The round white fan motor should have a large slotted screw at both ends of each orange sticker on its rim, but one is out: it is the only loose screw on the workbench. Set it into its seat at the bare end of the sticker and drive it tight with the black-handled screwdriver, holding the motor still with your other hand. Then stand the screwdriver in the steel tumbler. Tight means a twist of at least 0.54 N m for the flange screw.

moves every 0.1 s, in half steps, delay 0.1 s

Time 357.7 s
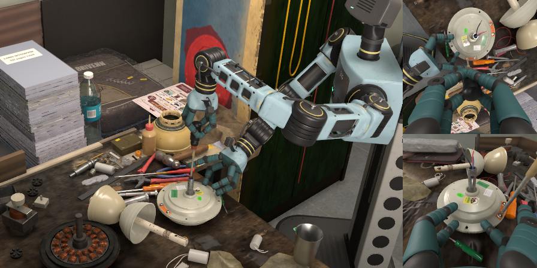C533 R526772610437549441432500573098t519472631i519586620m481528631r481471631e590756713 L512733620490599498404490473000t520500627i519492630m481499630r481508631e578694576

hold
hold
L500502502500494498500i500541463m500539461r500458462
L500502502502488496500t499483489i500533475m500530474r500466474
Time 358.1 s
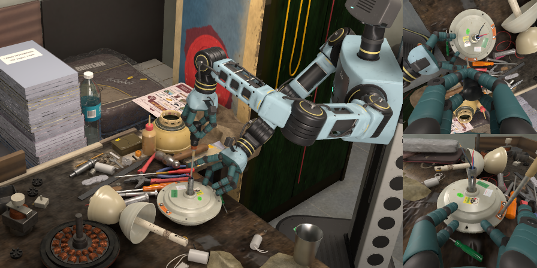C533 R526772610437549441432500573098t519472631i519586620m481528631r481471631e590756713 L512733620490599497405489470000t520501628i519492630m481499630r481508631e577694577

L500502500502484496500t499501499i500512493m500507493r500488492
L498502498501480494500t499513503i500494500m500488500r500506500e497494508
L498502498503478494500t499514503i500492501m500487501r500509501
L498502500503476494500t499513503
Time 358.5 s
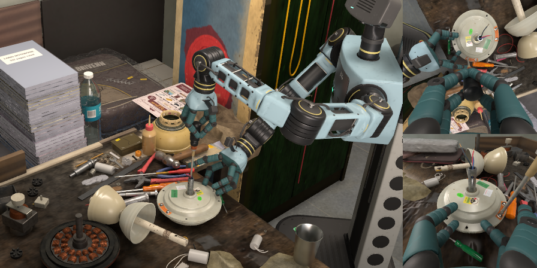C533 R526772610437549441432500573098t519472631i519586620m481528631r481471631e590756713 L512733620493600497408493461000t520507629i519491630m481493629r481509630e577693578

L498502500503476494500t499511502r500507501
L498502500503478494500t498508502r500505501
L498502500503480494500
L498502500503480494500t498503501i500501500m500501500r500500499
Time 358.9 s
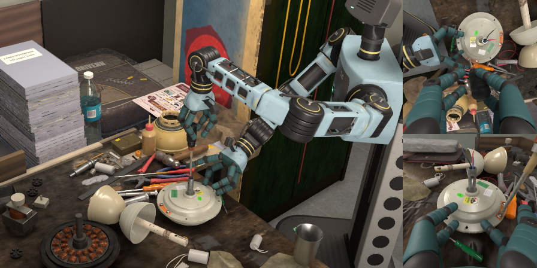C533 R526772610436549441432500573098t519472631i519586620m481528631r481471631e590756713 L512733620497600499415497448017t520518631i519485631m481485631r481517631e576693579

L498502500502474496500t499495498i500508497m500508497r500491497
L498504502502470500500t499489496i500515494m500516494r500483494
L500502502500468500500t499485494i500520490m500520490r500479491
L500500502500468500500t499489496i500513493m500514493r500486493
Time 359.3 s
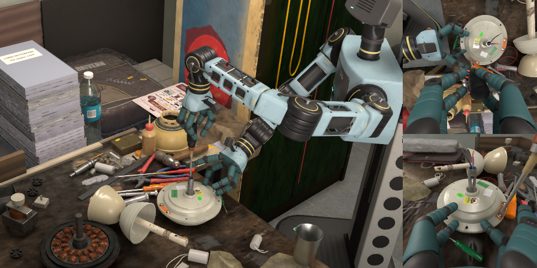C533 R526772610437549441432500573098t519472631i519586620m481528631r481471631e590756713 L512733620500600499424499435002t520512629i519494628m481494628r481507628e575693580

L500500500500478500500t499495499i500505498m500507497r500493497
Lt499498501i500500501m500503500r500498500
Lt499500501i500498502m500500501r500500501
L502500502t499500501i500497502m500500501r500502501
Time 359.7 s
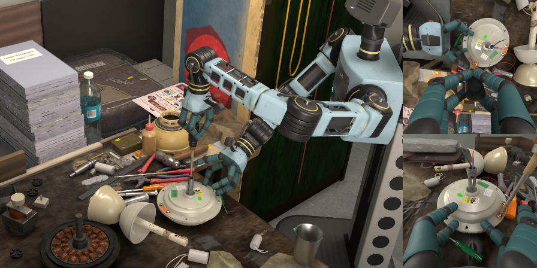C533 R526772610437549441432500573098t519472631i519586620m481528631r481471631e590756713 L512733620500600499432499426000t520511629i519497627m481493628r481506628e575693580

Li500497502m500500501r500502501
Lt499501501i500492503m500496501r500506502
Lt500504500i500491503m500491502r500509501
Lt500506499i500490502r500510500
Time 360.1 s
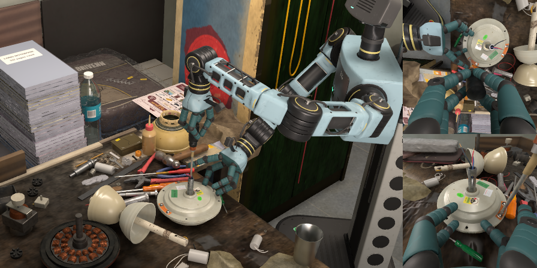C533 R526772610437549441432500573098t519472631i519586620m481528631r481471631e590756713 L512733620500600499432499426006t520513630i519492629m481491630r481507629e575693580

Lt500506498r500508498
Lt499503498r500508498
Lt499498499r500510499
Lt498494500r500513501
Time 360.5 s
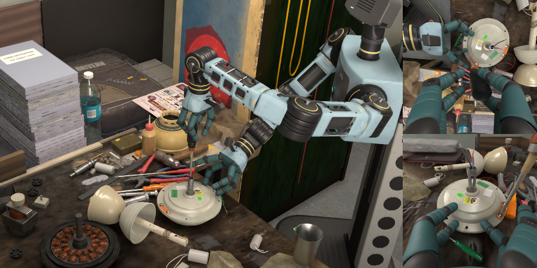C533 R526772610437550441432500573098t519472631i519586620m481528631r481471631e590756713 L512733620500600499432499426021t520521629i519484631m481484631r481515627e575693580

Lr500513504
hold
hold
hold
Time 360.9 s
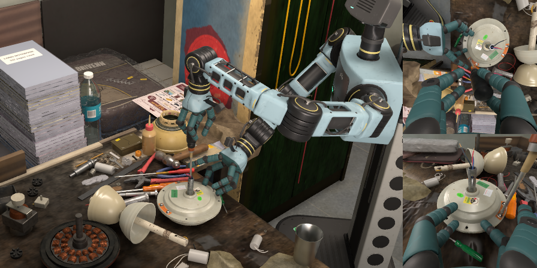C533 R526772610437549441432500573098t519472631i519586620m481528631r481471631e590756713 L512733620500600499432499427021t519520630i519483631m481483631r481518628e575693580

L500500500500522500500
L500500500500546500500e502496500
L500500500500574500500
L500502502500588500500
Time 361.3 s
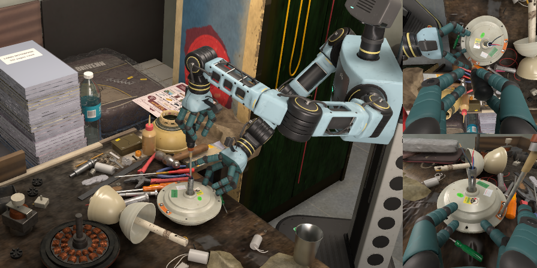C533 R526772610437549441432500573098t519472631i519586620m481528631r481471631e590756713 L512733620499600500417499444018t519517630i519483631m481483631r481522630e575693580

L500502500500586500500
L500502500500570500500
L502500500500524500500
L502500502500476500500
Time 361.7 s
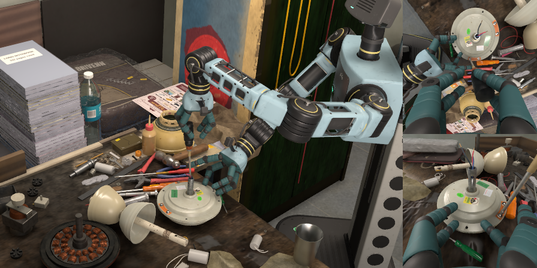C533 R526772610437549441432500573098t519472631i519586620m481528631r481471631e590756713 L512733620499600500401499483014t519514629i519483631m481483631r481529631e575694580

L502500502500434500500t499500500r500498500e500492502
L500500500500412500500t499498500r500497500
L500500500500402500500t499497500r500497500
L500500500500406500500
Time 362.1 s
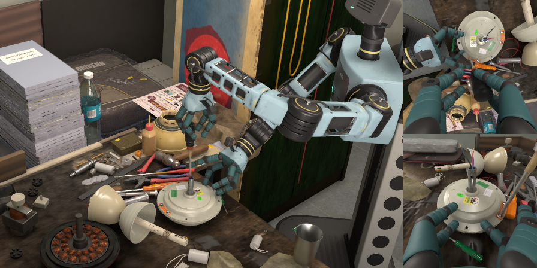C533 R526772610437549441432500573098t519472631i519586620m481528631r481471631e590756713 L512733620499600500419499441015t518515629i519483631m481483631r481523630e575693580

L500500500500434500500t499496499r500506502
Lt499494498r500512502
hold
hold
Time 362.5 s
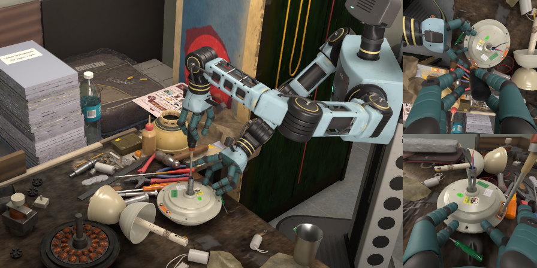C533 R526772610437549441432500573098t519472631i519586620m481528631r481471631e590756713 L512733620499600500439499421012t518511629i519483631m481483631r481526631e575693580

Lr500505501
Lr500501500
hold
hold
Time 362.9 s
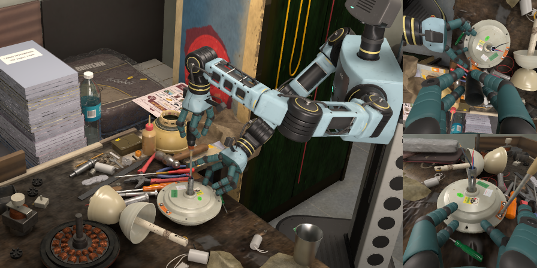C533 R526772610437549441432500573098t519472631i519586620m481528631r481471631e590756713 L512733620499600500439499421010t518509628i519483631m481483631r481531632e575693580

hold
hold
hold
hold
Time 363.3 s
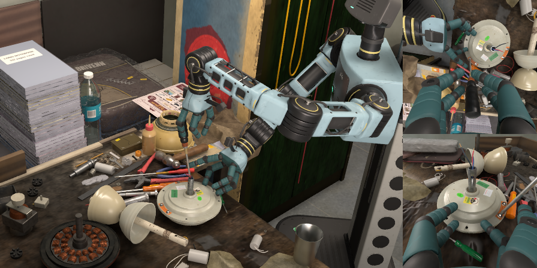C533 R526772610437549441432500573098t519472631i519586620m481528631r481471631e590756713 L512733620499600500439499421010t518509628i519483631m481483631r481531632e575693580

hold
hold
hold
hold
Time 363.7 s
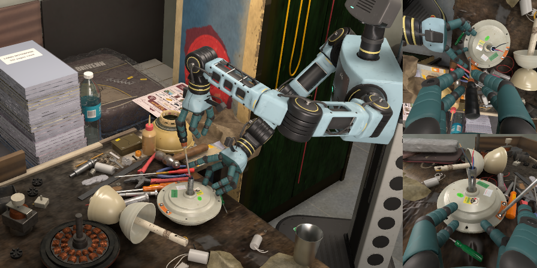C533 R526772610437549441432500573098t519472631i519586620m481528631r481471631e590756713 L512733620499600500439499421010t518509628i519483631m481483631r481531632e575693580

L506494497500494498500t501516503i500491500m500491499r500495499
L511484491500488498500t501526503i500482500m500482499r500505499
L518470482498476496500i500483500m500483500
L521462476497464494500r500506500e511480493
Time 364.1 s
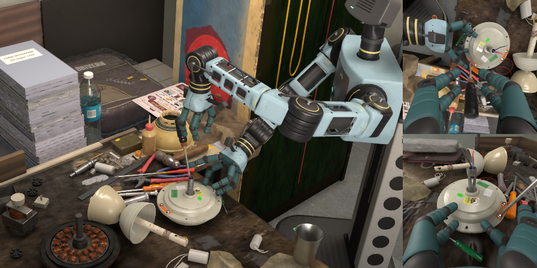C533 R526772610437549441432500573098t519472631i519586620m481528631r481471631e590756713 L513731618500600500445500417044t518531631i519470631m481470631r481532631e576693579

L523458471497446490500e510478497
L523460469498430486500e508480499
L521466470498414482500e504486502
L519470470500406480500e502490502
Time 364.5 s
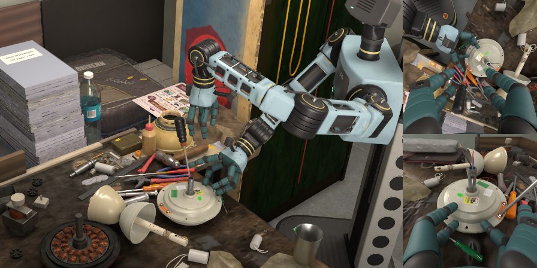C533 R526772610437549441432500573098t519472631i519586620m481528631r481471631e590756713 L517724613508600500481502402053t519535631i519465631m481465631r481535631e578689578

L515474472502400480500e502492500
L513478472504398477500e508486499
L509484475509400475500e508488495
L504490477517402472500e509500491
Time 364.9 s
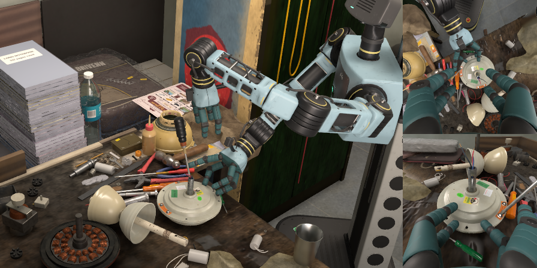C533 R526772610437549441432500573098t519472631i519586620m481528631r481471631e590756713 L520720608518598511541503409054t519535631i519465631m481465631r481535631e579687577

L498496482525404473500e508514481
L494504485531404472500e513524470
L493508489537406472500e522530459
L489512491541408473500
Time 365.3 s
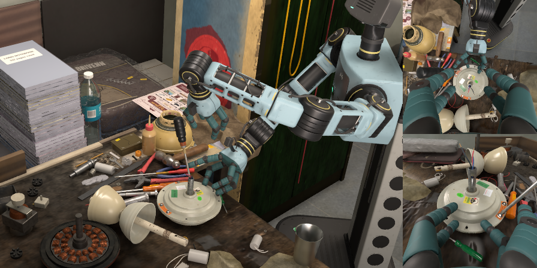C533 R526772610437550441432500573098t519472631i519586620m481528631r481471631e590756713 L519720606519590540586505448054t519535631i519465631m481465631r481535631e582690573

L482518500548410481500
L475526507555412486500
L468532516562416493500
L464536522564420495500
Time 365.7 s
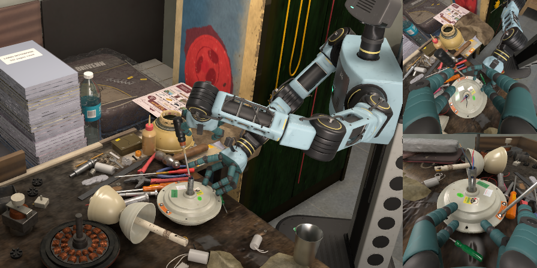C533 R526772610437550441432500573098t519472631i519586620m481528631r481471631e590756713 L514723607497571570600503501054t519535631i519465631m481465631r481535631e591699562

L465538530564428495500
L471536531562438493500
L479530528552454494500
L486522522538468496500
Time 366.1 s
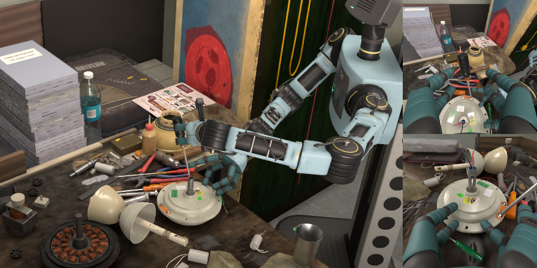C533 R526772610437550441432500573098t519472631i519586620m481528631r481471631e590756713 L508729612469543585592491539054t519535631i519465631m481465631r481535631e601707555

L494514515522482498500
hold
hold
hold
